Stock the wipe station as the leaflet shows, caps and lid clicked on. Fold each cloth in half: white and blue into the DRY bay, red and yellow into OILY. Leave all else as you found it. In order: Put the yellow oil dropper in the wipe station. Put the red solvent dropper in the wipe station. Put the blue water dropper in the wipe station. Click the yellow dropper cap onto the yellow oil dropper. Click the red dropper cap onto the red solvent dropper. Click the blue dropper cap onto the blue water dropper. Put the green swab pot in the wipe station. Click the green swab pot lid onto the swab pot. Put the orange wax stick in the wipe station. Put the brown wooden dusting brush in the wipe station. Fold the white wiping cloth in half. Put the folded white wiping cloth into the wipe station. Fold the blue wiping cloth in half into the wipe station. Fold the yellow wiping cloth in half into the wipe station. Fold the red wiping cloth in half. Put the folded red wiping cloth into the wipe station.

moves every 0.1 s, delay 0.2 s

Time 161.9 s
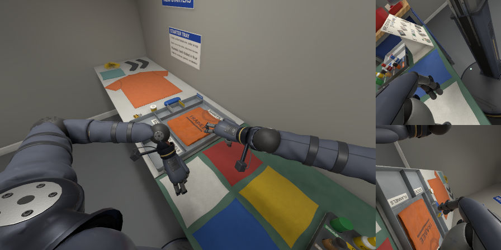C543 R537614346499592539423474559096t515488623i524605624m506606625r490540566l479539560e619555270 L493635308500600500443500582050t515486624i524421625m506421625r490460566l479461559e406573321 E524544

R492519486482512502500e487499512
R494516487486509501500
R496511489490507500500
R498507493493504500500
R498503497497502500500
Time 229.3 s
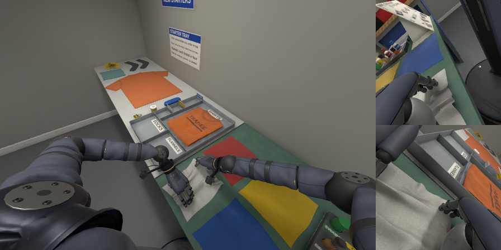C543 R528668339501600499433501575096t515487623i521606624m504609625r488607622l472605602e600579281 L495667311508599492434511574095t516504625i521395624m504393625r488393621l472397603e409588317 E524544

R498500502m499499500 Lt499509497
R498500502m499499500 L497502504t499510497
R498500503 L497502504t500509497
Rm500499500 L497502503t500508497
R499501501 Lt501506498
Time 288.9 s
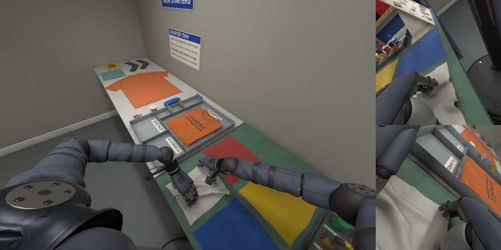C543 R531668338503600497439504579096t515488623i521606624m505603626r488607622l472603603e602585278 L499668312504600496431506573093t515502626i521395624m504394625r488393622l471396602e412591319 E524544

R495504508 L492505510t500517495
R495503508m500507499 L492504509t500515495
R495503507m499506499 L493503508
R495504507m499505500 L494503507t500505498
R495504507m499503500 L495504507t500503499
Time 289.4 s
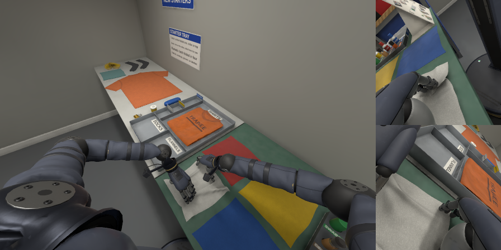C543 R529668341503600497439504579096t515488623i521606624m505611624r488607622l472603603e599585279 L496669315504600496431506573096t515518621i521395624m504394625r488393622l471396602e411590318 E524544

R496504506m499504500 L495503507t501500500
R496504507m499505499 L494504508t501499500
R495505508 L493504509t501499500
R495505508 L493505509t501500500
Lt500501500
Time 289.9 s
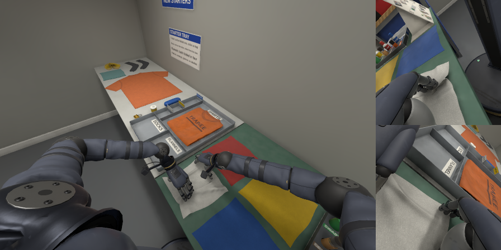C543 R526668344502600497439504579096t515488623i521606624m504606625r488607622l472603603e596585282 L494669318504600496431506573096t515515622i521395624m504394625r488393622l471396602e410589318 E524544

L496506505
Lt500503499
Rm500509499 Lt500503499
hold
Lt500503499
Rm500510499
hold
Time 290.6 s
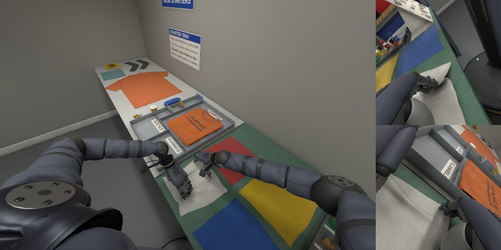C543 R526668345502600498439503579096t515488623i521606624m504606625r488607622l472603603e595585282 L493669319504600497431505572096t516509623i521395624m504394625r488393622l471396602e409589318 E524544

Rm500510499 Lt500503499
Rm500510499
Lt500502499
Lt500501500
Lt501499500
hold
hold
hold
R499505502m500508498
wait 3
R499504502m500507499
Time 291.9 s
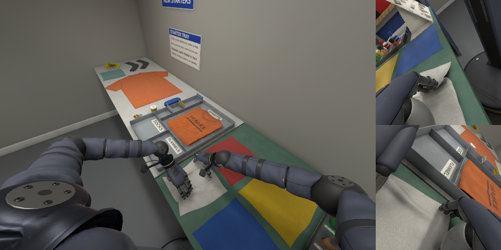C543 R525668345503600497439504579096t515488623i521606624m504607625r488607622l472603603e595585282 L493669319503600497431505572096t516508623i521395624m504394625r488393622l471396602e410589318 E524544

hold
Lt500499500
hold
hold
Rm500506499
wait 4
Rm500506500
hold
Lt499500501
hold
Rm500506499
hold
hold
hold
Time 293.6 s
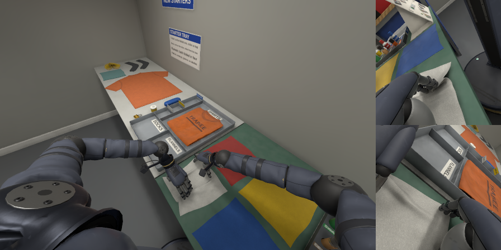C543 R525668345503600497439504579096t515488623i521606624m504607625r488607622l472603603e595585282 L493669319503600497431505572096t516508623i521395624m504394625r488393622l471396602e410589318 E524544

hold
Rm500505499
hold
hold
hold
hold
Rm500505500
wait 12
Rm500505499
hold
hold
hold
Rm501504500 Lt500500499
hold
hold
hold
hold
hold
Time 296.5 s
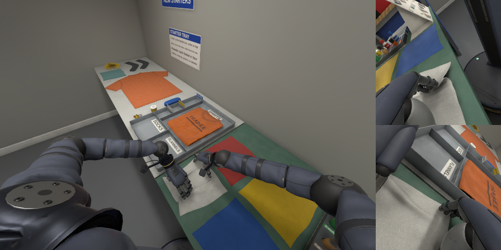C543 R525668345503600498439504579096t515488623i521606624m504606625r488607622l472603603e595585282 L492669319503600497431505572096t516508622i521395624m504394625r488393622l471396602e410589318 E524544

hold
hold
Rm500505500
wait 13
L499504501499500500500
L499502501501500502500
Rm500505499 L500501501503500503500
L501500500504500504500
L500500499505500505500t500503501m500501501
L500501500505500506500t500504501
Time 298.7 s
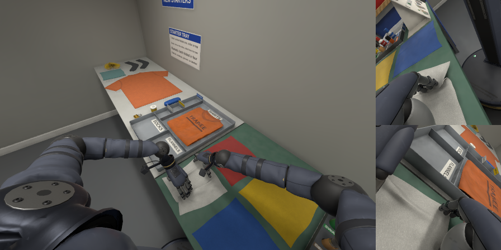C543 R526668345502600497439504579096t515488623i521606624m504606625r488607622l472603603e595585281 L493668319499600502431498572096t515508622i521394624m504393624r488393622l471396602e410588318 E524544

Rm499506499 L501502499504500505500t500504500
L502504497
L503505496
Rm500506500 L503505496
L504505495
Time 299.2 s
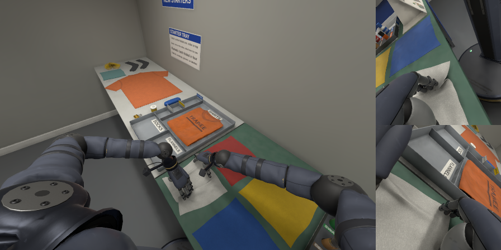C543 R526668345503600497439504579096t515488623i521606624m504606625r488607622l472603603e595585282 L494667318494600507431491572096t515513623i521394624m504397625r488393622l471396602e411588319 E524544

L504505494m499495501
Rm500507500 L504505494m499492501
L504504494m499488500
L504504494m500484499
L505504493m500481498
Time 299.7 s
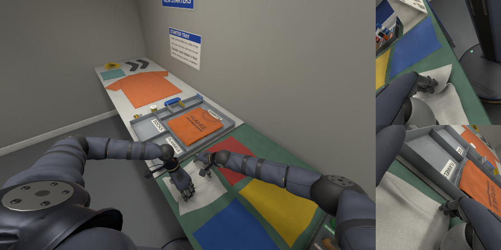C543 R526668345503600498439504579096t515488623i521606624m504605626r488607622l472603603e595585281 L496667316494600507431491572096t515513623i521394624m504405626r488393622l471396602e412589319 E524544

L505505493m500479498
Rm500508499 L505505493m500478497
L505504492m500476496
L506504492m500476495
Rm501509498 L506504493m500480495
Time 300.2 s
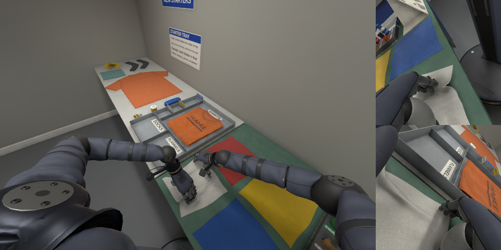C543 R526668345503600498439503579096t515488623i521606624m504605626r488607622l472603603e595585281 L498667313494600507431491572096t515512623i521394624m504397626r488393622l471396602e414590320 E524544

L505504493
Rm500509498 L504503494m500492498
L504503494m500496499
L505503494m500499500
L505504494m501499500
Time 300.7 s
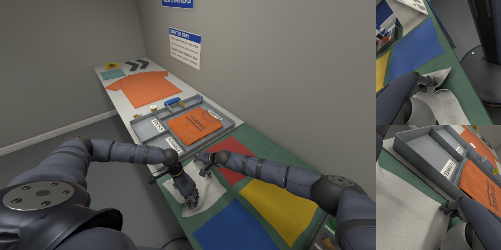C543 R526668345503600497439504579096t515488623i521606624m504606625r488607622l472603603e595585281 L500667310494600507431490572096t515512623i521394624m504385624r488393622l471396602e415592320 E524544

L504504495m501499500
Lm501497500
Lm500496499
Lm500496499
hold
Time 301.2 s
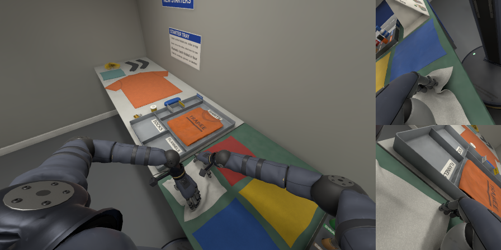C543 R526668345503600497439504579096t515488623i521606624m504606625r488607622l472603603e595585281 L502667308494600507431491572096t515512623i521394624m504392625r488393622l471396602e416592320 E524544

hold
Lm501496500
hold
Li499499500
Rm499508499 Lm501496501
hold
Lm501497501
hold
L499505500501500502500
Li501499500
Rm500508500
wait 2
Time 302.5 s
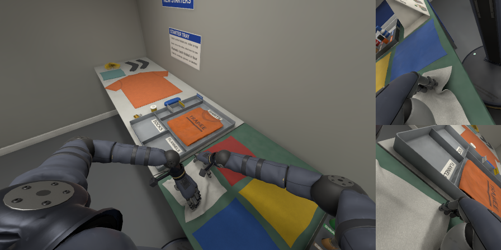C543 R526668345503600497439504579096t515488623i521606624m504606625r488607622l472603603e595585281 L502667308494600507431491572096t515512623i521395624m504393626r488393622l471396602e416592320 E524544

hold
hold
Rm500508498 Lm500496499
hold
Lm500497499
L499504500m500497500
hold
hold
Rm500508499
L499504500
Lm501498501
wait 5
